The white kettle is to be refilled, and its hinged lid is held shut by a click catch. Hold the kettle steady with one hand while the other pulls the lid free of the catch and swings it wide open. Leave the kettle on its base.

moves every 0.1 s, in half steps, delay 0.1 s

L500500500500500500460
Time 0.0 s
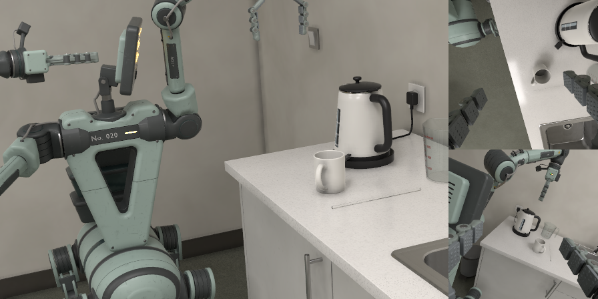C517 R413561668587507549549488414116e339639637 L530563705500600500595500532116e458542727

L518504503502500496460
L550512506503498493460
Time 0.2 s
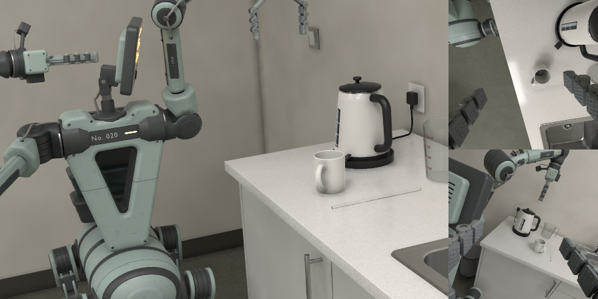C517 R413561668587507549549488414116e340639637 L530563705501600500595499532116e458542727

L577520509504496491500
L588528512506496487500e546506494
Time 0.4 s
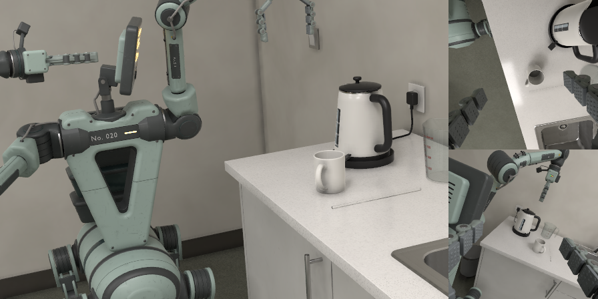C517 R413561668587507549549488414116e339639637 L537565706504600502594496533114e461543726

L590532513505496485460e541506496
L588536512505496485460e542508490
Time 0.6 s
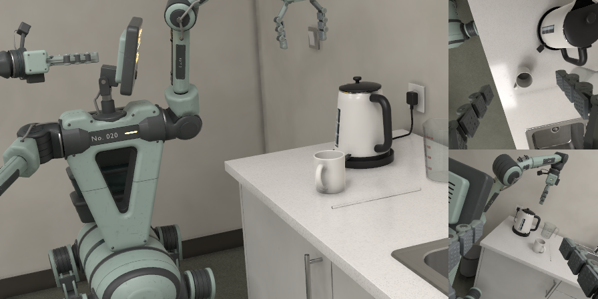C517 R413561668587507549549488414116e339639637 L547568707508600504593491534093e467543726

L588540512505496485467e541510487
L588546512505496485500e539512486
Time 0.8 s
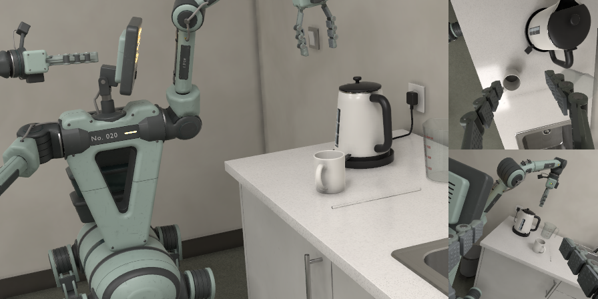C517 R413561668587507549549488414116e339639637 L557572709513599506592485536064e472544725

L586548513504496486500e539514486
L582550512506496487500e537514485
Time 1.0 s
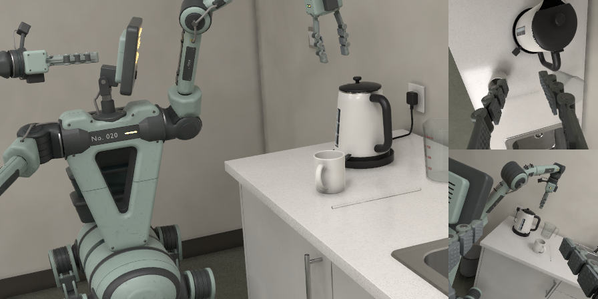C517 R413561668587507549549488414116e339639637 L567577710518598508591480537053e476546723

L582554512506498485500e535516485
L580558511504498486500e535520485
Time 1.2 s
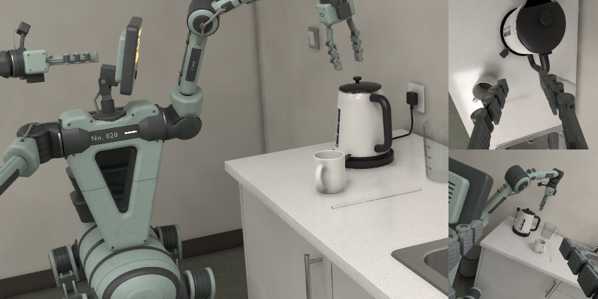C517 R413561668587507549549488414116e339639637 L576583712522597510589476538053e481548722

L568552510503496488500e532518488
L550540506502498490500
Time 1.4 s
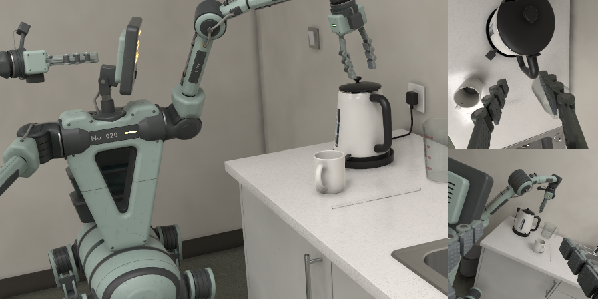C517 R413561668587507549549488414116e339639637 L585589713526596512588471538053e486550720

L527522503
L511508500502500496500
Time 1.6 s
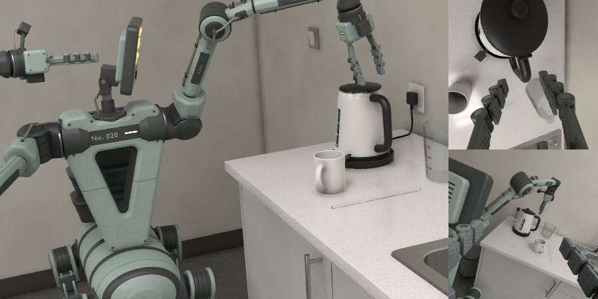C517 R413561668587507549549488414116e339639637 L589593714529595513587468538053e489551719

hold
hold
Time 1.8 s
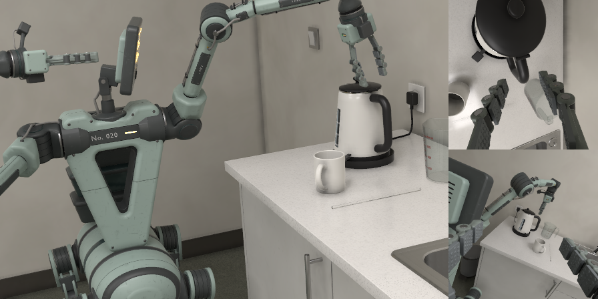C517 R413561668587507549549488414116e339639637 L590594714530595514586467538053e489552719

L500502500
L506520502
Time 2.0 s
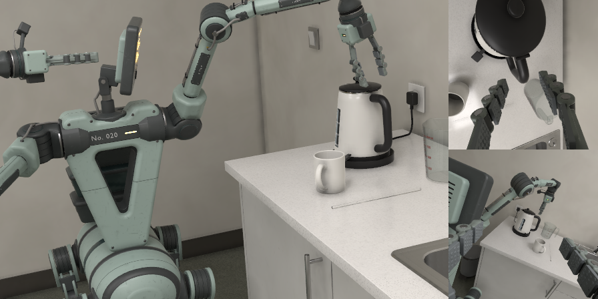C517 R413561668587507549549488414116e339639637 L590594714530594514586467538053e489552718

L514540504
L517550505
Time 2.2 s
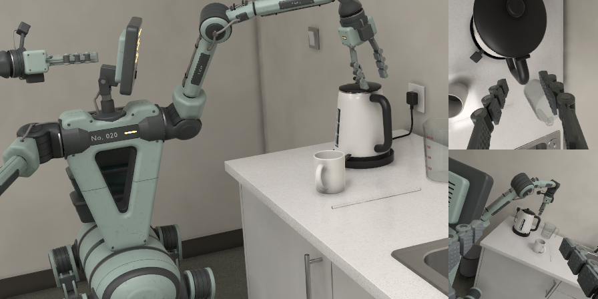C517 R413561668587507549549488414116e339639637 L591597714530594514586467538053e489552718

L517550505
L513542506e510504502
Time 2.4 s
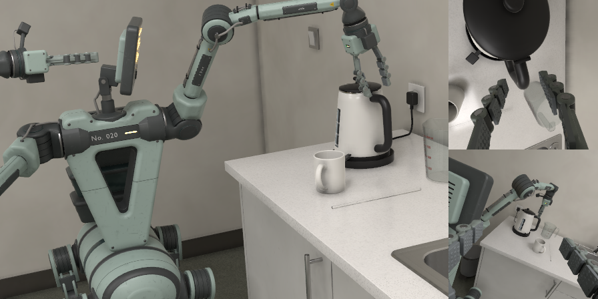C517 R413561668587507549549488414116e339639637 L593603715530594514586467538053e490553717

L510534502
L507524503
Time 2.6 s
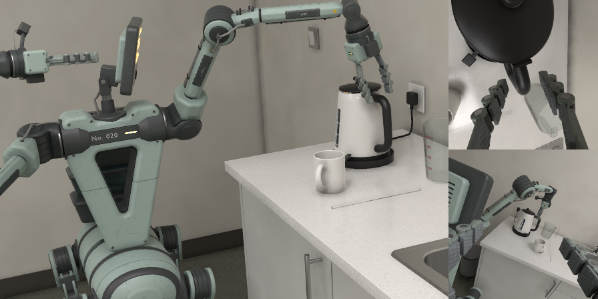C517 R413561668587507549549488414116e339639637 L594607715530594514586467538053e492554717

L504516502
L502506501
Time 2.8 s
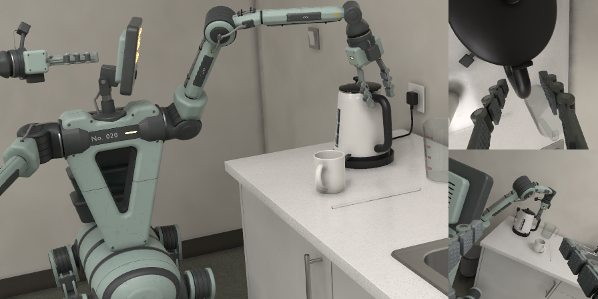C517 R413561668587507549549488414116e339639637 L595609715530594514586467538053e492554717

hold
L500500500500500500460
L500500500500500500460
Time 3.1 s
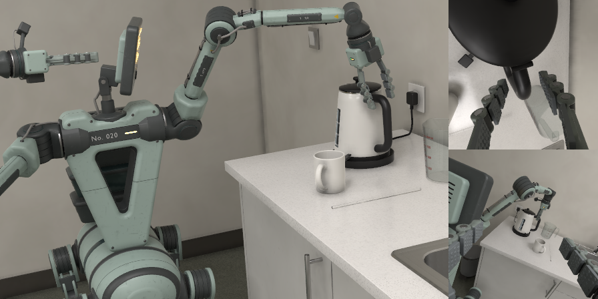C517 R413561668587507549549488414116e339639637 L595610715530594514586467538053e492555717

L500500500500500500460
L500500500500500500460
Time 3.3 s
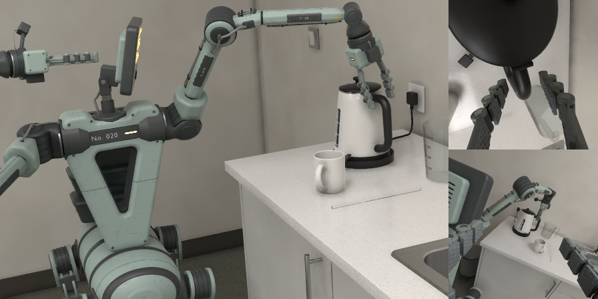C517 R413561668587507549549488414116e339639637 L595610715530594514586467538051e492555717

L500500500500500500460
L500500500500500500470
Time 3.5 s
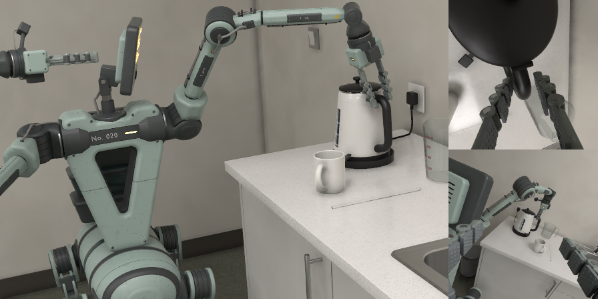C517 R413561668587507549549488414116e339639637 L595610715530594513586467538030e492555717

hold
hold
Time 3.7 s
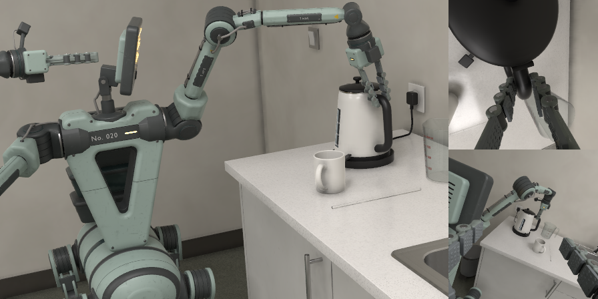C517 R413561668587507549549488414116e339639637 L595610715530594513586467538024e492555717

hold
hold
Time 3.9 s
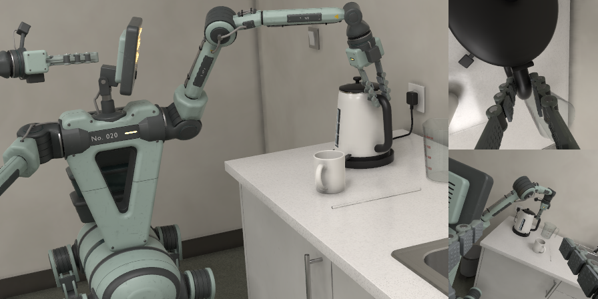C517 R413561668587507549549488414116e339639637 L595610715530594513586467538024e492555717

R530516511500500500460 L492500499500510500500
R560532522502500501460 L483500495500522500500
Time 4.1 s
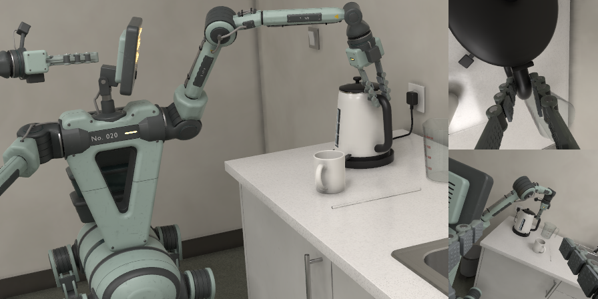C517 R413561668587507549549488414116e339639637 L595610715530594513586467538024e492555717

R579540530503502499460 L476500494500530500500
R586544533503502499500 L473500493500532500500
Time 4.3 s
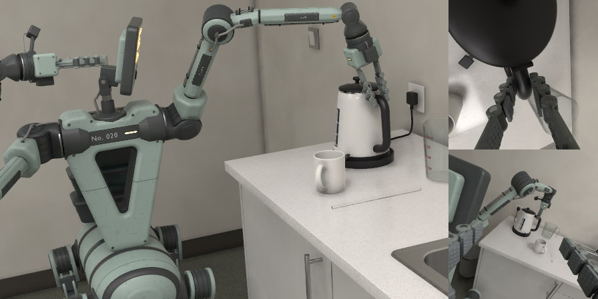C517 R420564671587507549549489414116e342641636 L594610715531594511589467531024e490553718

R590546533503502499500 L472500494500532500500
R592546534504502500460 L473500497500532500500
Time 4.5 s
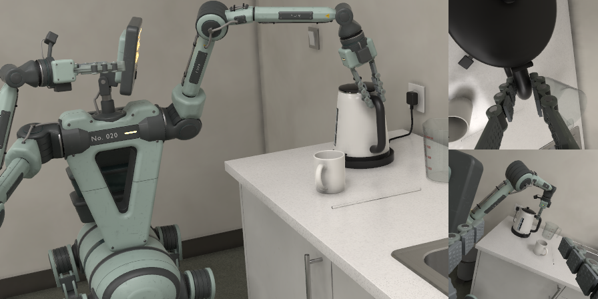C517 R430569674587506548549489413109e346644637 L591610714532594507592467519024e486550720

R590548533504502500460e547526503 L472500499499532502500e474484519
R590548535503502499469 L471500501499534502500e474488510
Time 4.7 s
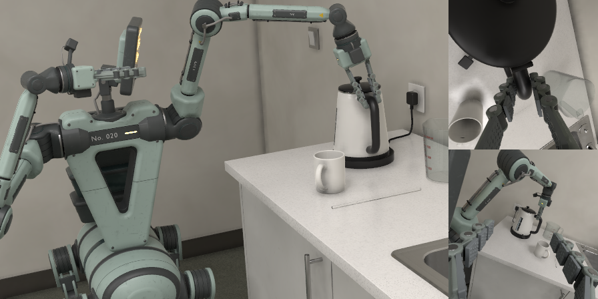C517 R440574678588505548548491413084e350647637 L588610714533594503594467507024e483548724

R590548533503502499500 L473500501502534501500e474488509
R590546533503502499500 L473500506502532501500e478490510
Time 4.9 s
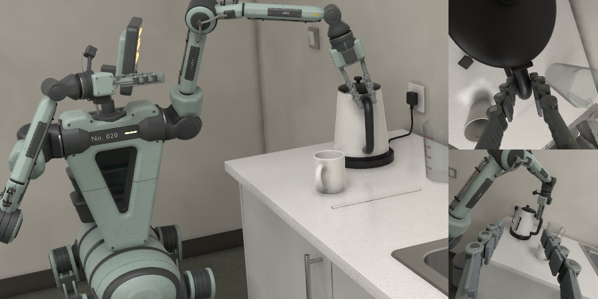C517 R450579682588505548548492413055e356650637 L584610714533594498594467495024e480546725

R590548533502504501500 L473500508500532500500e478492510
R590548533504504502500 L473500508500532500500e480492511
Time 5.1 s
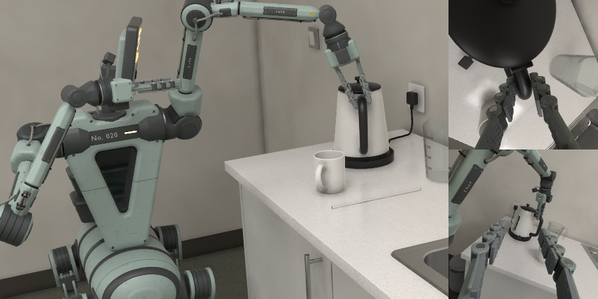C517 R460585686588504547547492412053e361652638 L582610714533594494593467483024e477545726

R590548533 L474500509502532501500e484492513
R590548533503502499500 L476500511502532501500e485492513
